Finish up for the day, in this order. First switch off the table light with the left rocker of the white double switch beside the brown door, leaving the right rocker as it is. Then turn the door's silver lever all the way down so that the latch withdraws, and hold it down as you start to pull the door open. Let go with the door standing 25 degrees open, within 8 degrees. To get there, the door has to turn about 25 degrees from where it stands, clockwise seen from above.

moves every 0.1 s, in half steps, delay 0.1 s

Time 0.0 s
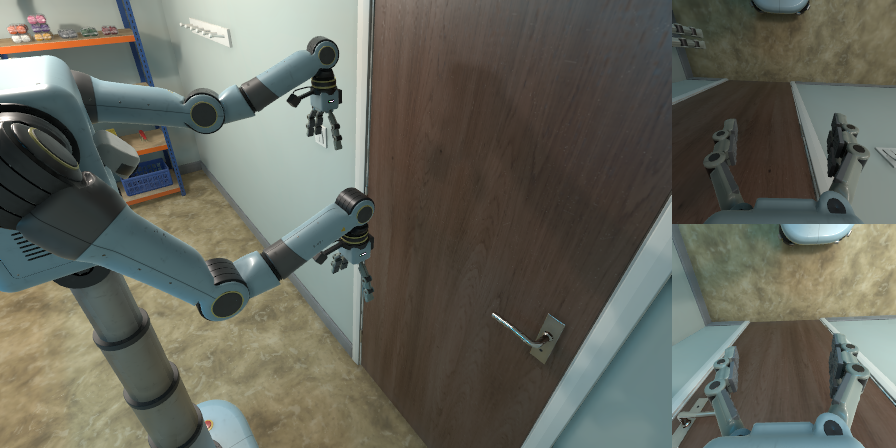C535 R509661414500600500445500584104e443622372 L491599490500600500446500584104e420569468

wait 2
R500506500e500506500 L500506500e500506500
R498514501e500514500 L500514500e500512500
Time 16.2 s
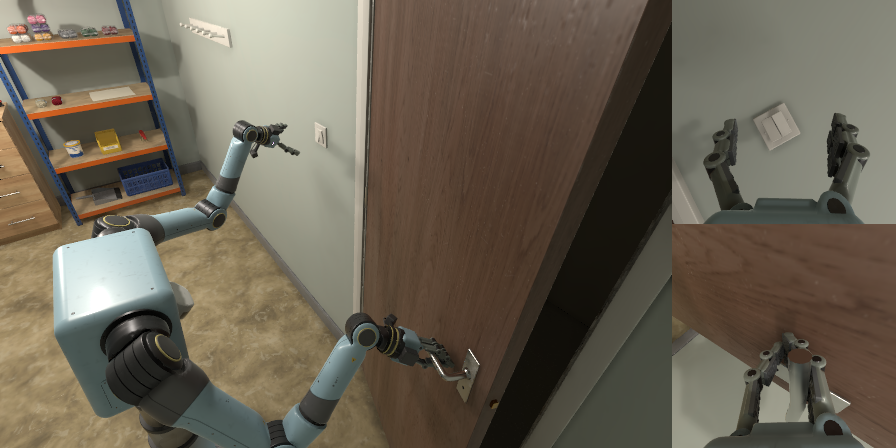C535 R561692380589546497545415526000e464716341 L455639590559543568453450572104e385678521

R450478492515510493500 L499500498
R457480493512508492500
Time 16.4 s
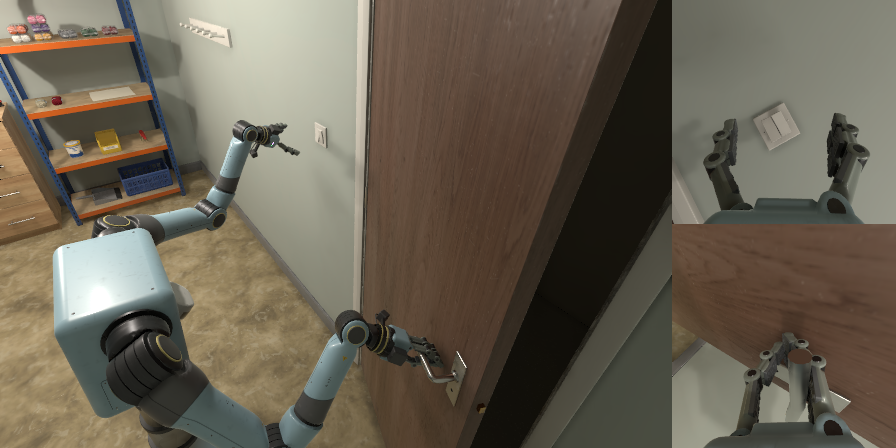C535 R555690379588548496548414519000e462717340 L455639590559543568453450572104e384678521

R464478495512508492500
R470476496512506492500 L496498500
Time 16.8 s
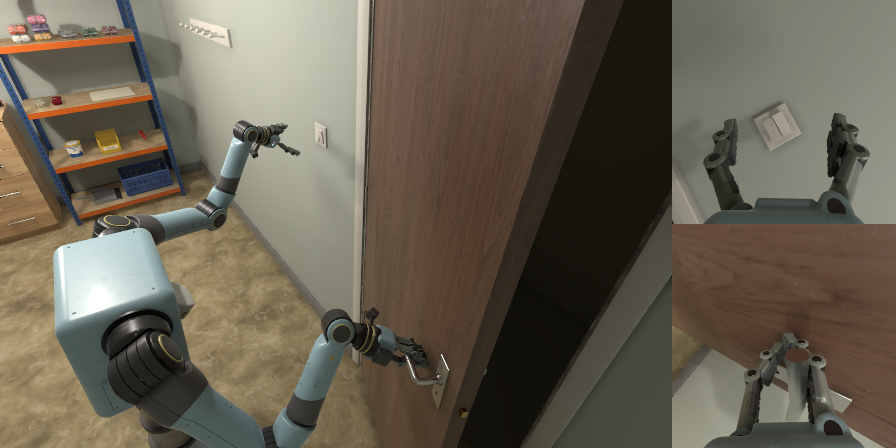C535 R548690379587549495549414512000e460718340 L455639590559544568453450573104e385678521

R487468500
hold
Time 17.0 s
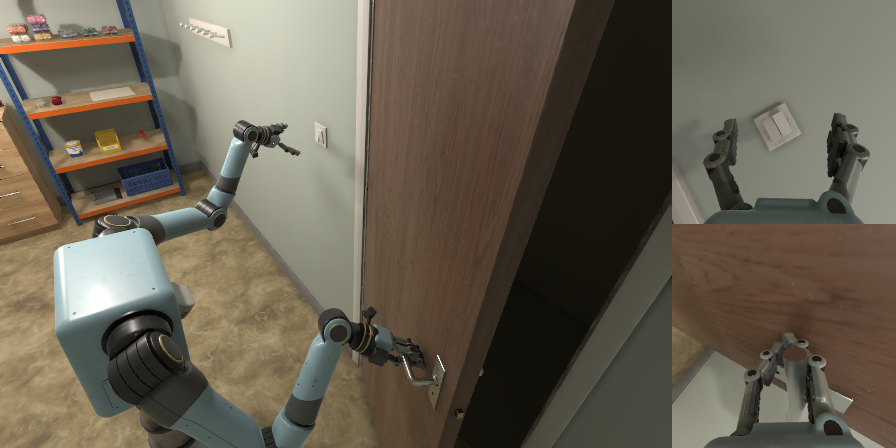C535 R546690379587550496550414510000e460718339 L455639590559544568453450573104e385678521

R495490498 L497500499
hold
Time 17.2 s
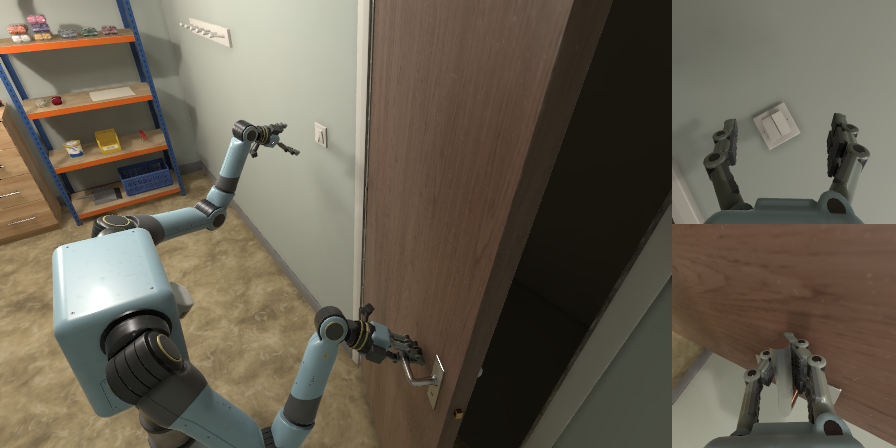C535 R545685378588547496547412508000e460718339 L454639590559543568453450572104e384678521

R500500500502502499500
L497498499
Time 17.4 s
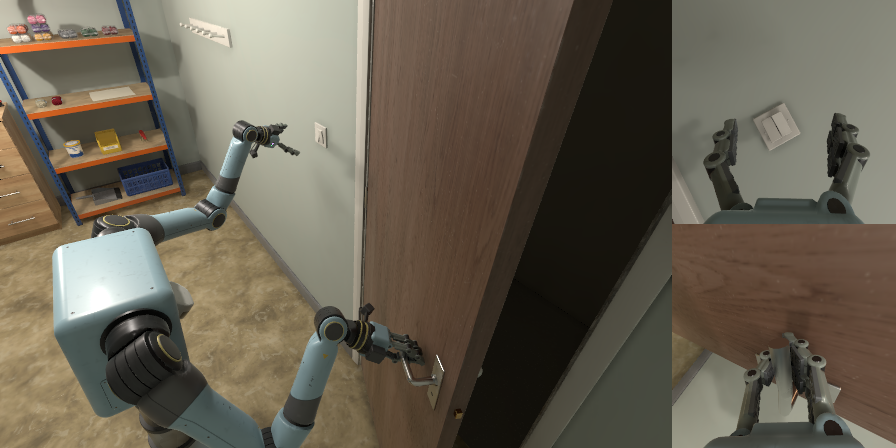C535 R545686378588547496547412508000e460718339 L455639590559543568453450573104e385678521

hold
hold
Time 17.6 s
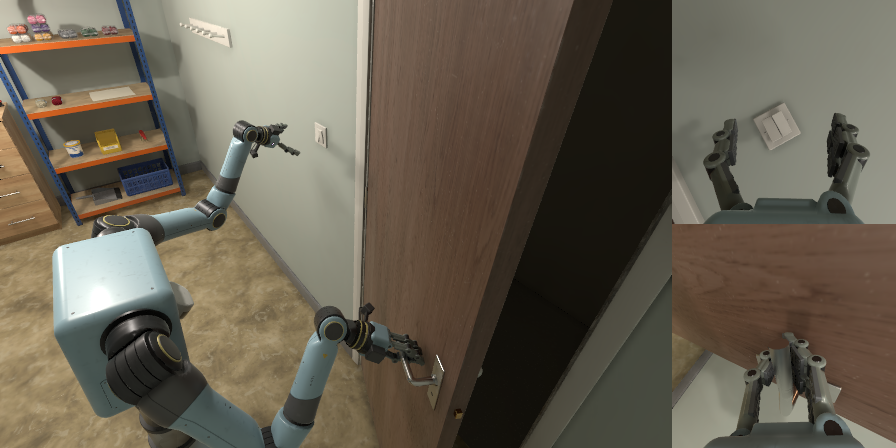C535 R545686379588547496547412507000e460718340 L455639590559543568453450572104e385678521

R499500498500500500536
R495496498
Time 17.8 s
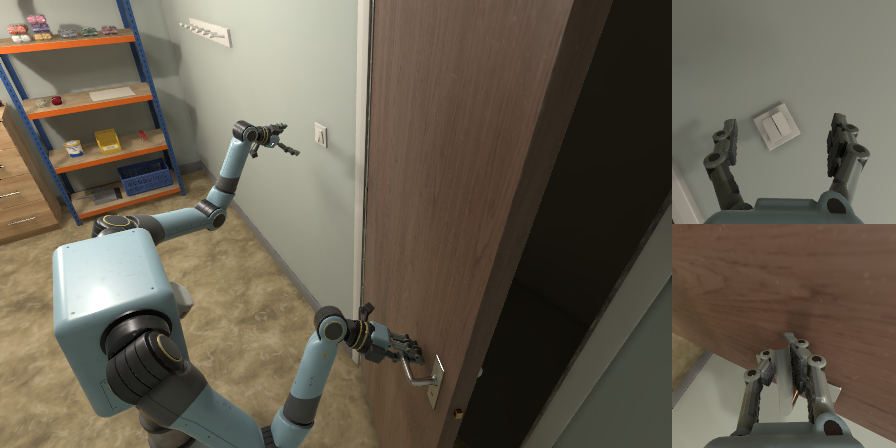C535 R545686379588547496547412507000e460718340 L455639590559543568453450572104e385678521

R488494499500500500540
R478488501500500500540
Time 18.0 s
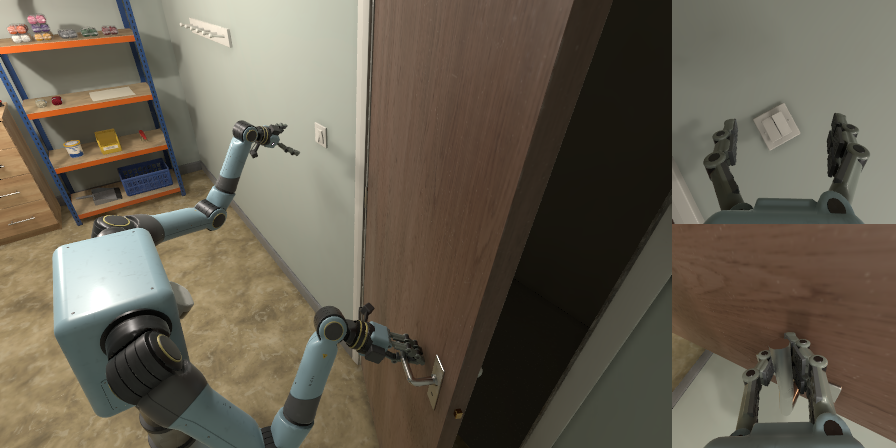C535 R545686378588547496547412507009e460718340 L455639590559543568453450572104e385678521

R467482504500500500539
R455474508
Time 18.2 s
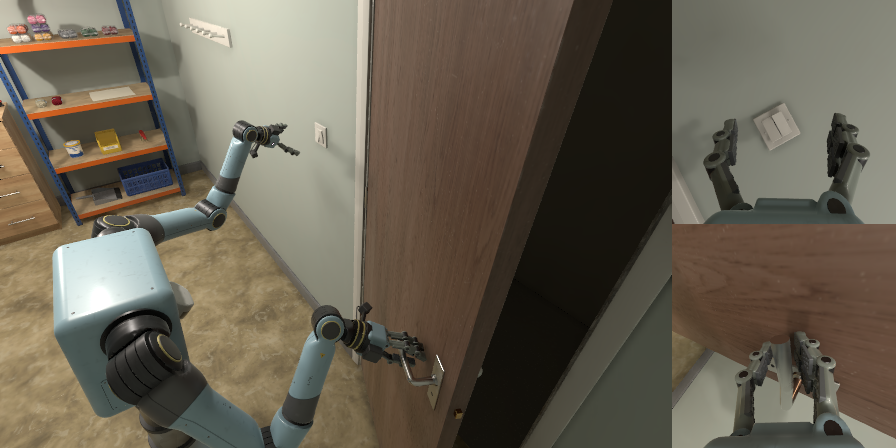C535 R543685378588547496547412507035e460719340 L455639590559543568453450572104e385678521

R445470515
R435466521
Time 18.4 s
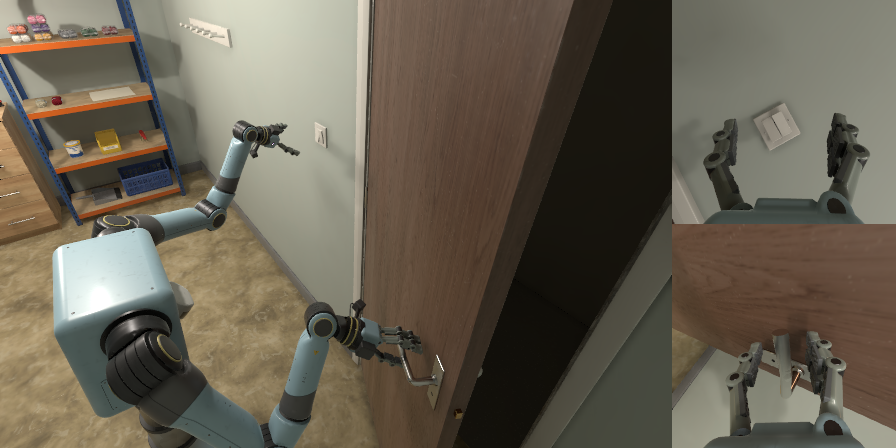C535 R538682379588547496547412507060e459719343 L455639590559543568453450572104e385678521

R428464531
R427464536
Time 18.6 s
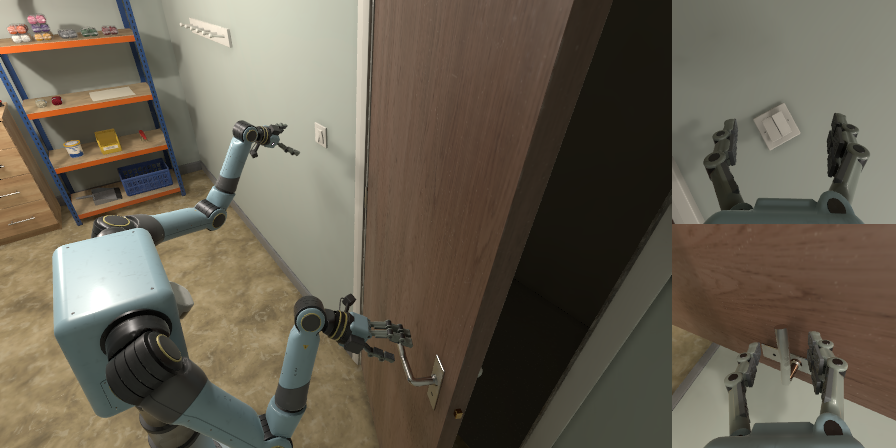C535 R532679381589546496547412507060e457721351 L455639590559543568453450572104e385678521

R432466538
R447474529
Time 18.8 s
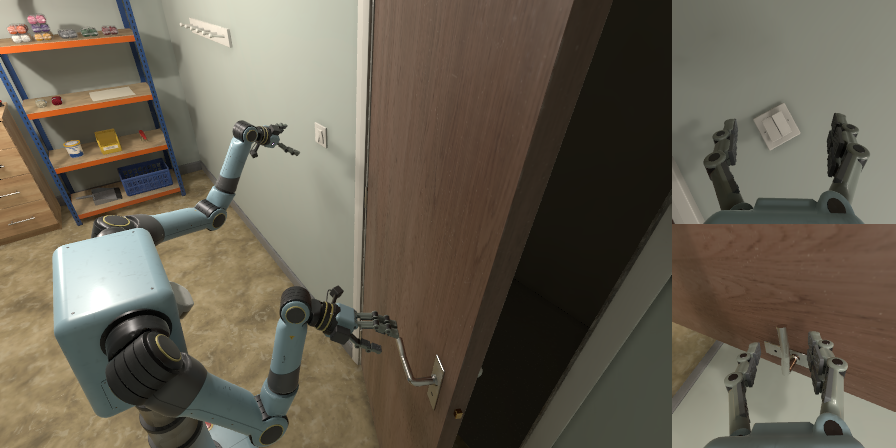C535 R525675385589546496547412507060e452722366 L455639590559543568453450572104e385678521

R465482519
R484492508
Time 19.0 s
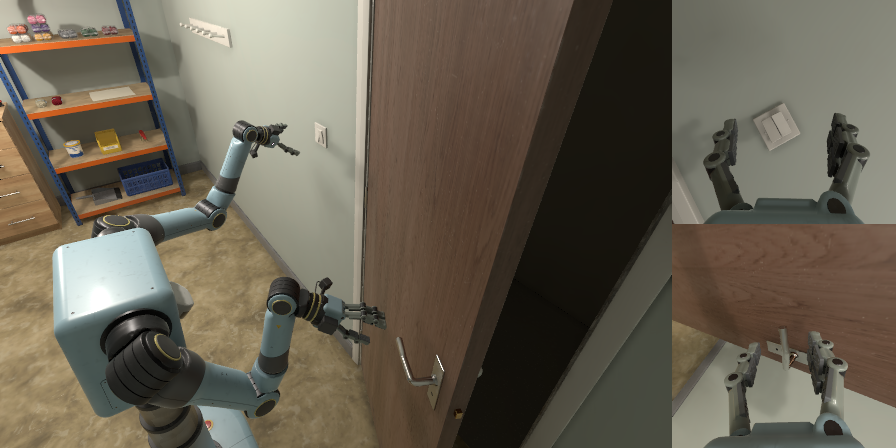C535 R519672389588546496547412507060e444721381 L455639590559543568453450572104e385678521

hold
R500500500
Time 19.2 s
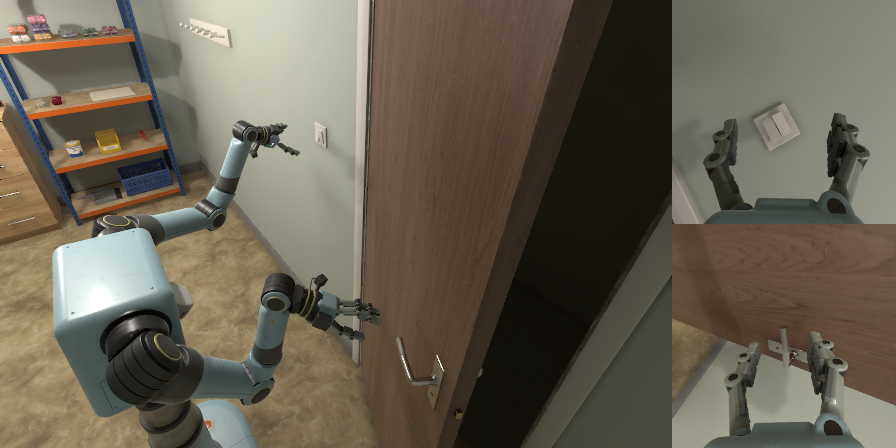C535 R516671390588547496547412507060e441720386 L455639590559543568453450572104e385678521

hold
hold
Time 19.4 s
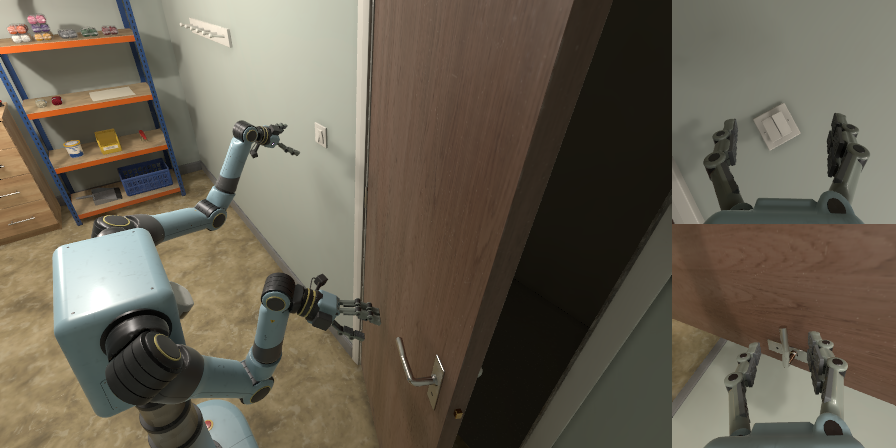C535 R517672390588547496547412507060e441720387 L455639590559543568453450572104e385678521

hold
hold
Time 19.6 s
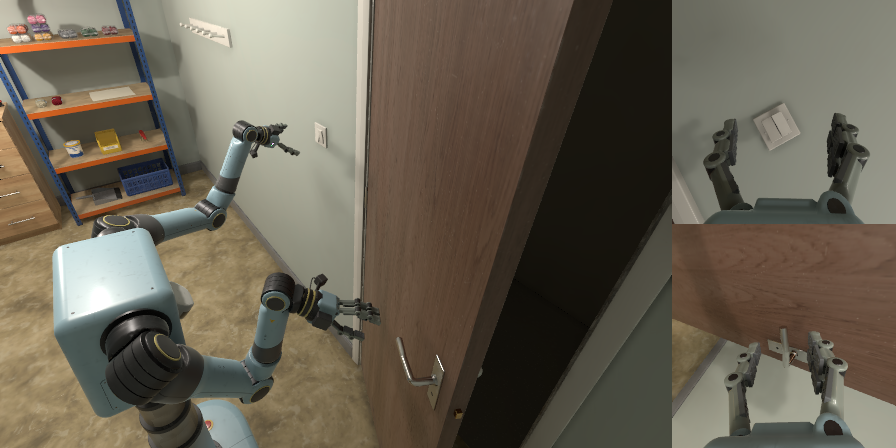C535 R517672390588547495547412507060e441720387 L455639590559543568453450572104e385678521

hold
hold
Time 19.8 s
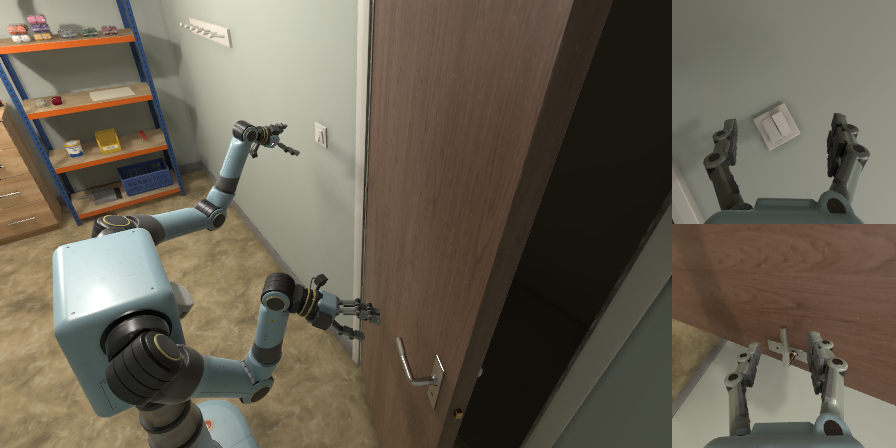C535 R517672390588547495547412507060e441720387 L455639590559543568453450572104e385678521

hold
hold
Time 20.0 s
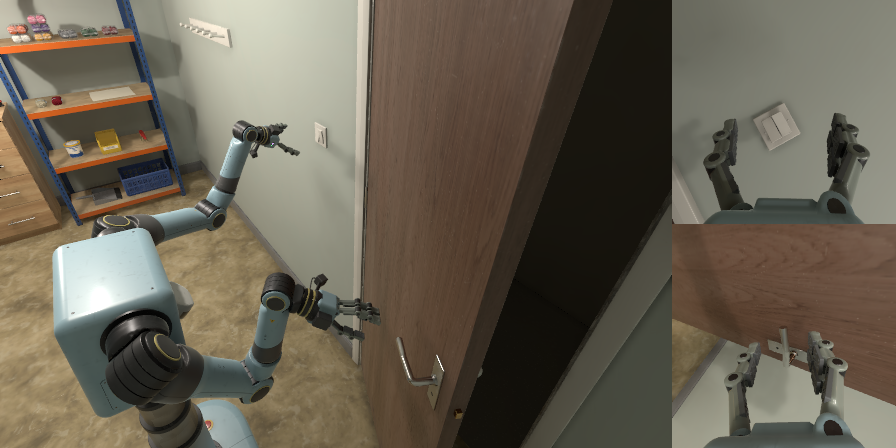C535 R517672390588547495547412507060e441720387 L455639590559543568453450572104e385678521

hold
hold
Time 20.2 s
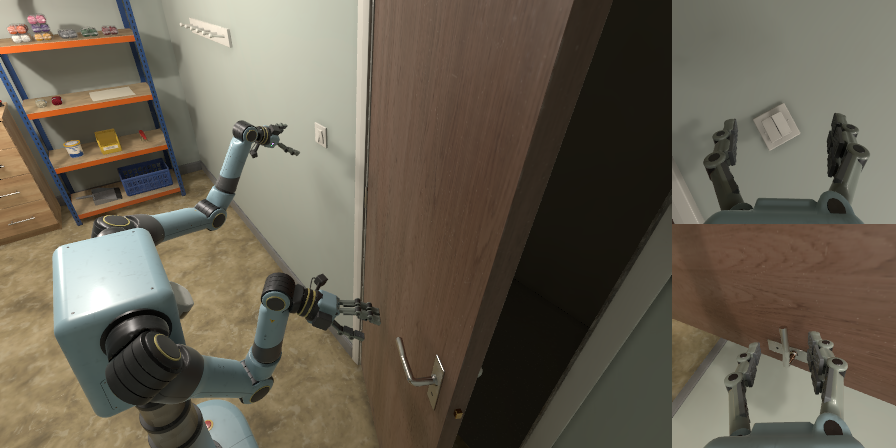C535 R517672390588547495547412507060e441720387 L455639590559543568453450572104e385678521

done
